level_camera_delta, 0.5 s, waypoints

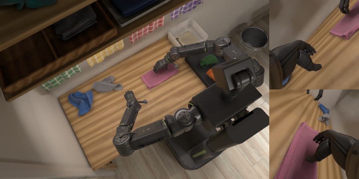R 57 1423 701, 0 100 0, -97 0 -26, 59, tips 12 4 105, 17 76 105, 3 76 105, -10 76 102, -23 77 91. L -150 1381 481, -2 100 7, 36 7 -93, 42, tips 13 -12 105, 18 -66 105, 3 -67 105, -10 -68 102, -23 -69 92. Base. Camera 2288, -9 93 36, 100 10 0

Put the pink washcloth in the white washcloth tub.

R491545497501467501499t500500500i500499500m500500500r500499500l500501500 L500500500t500500500i500500500m500500500r500500500l500500500
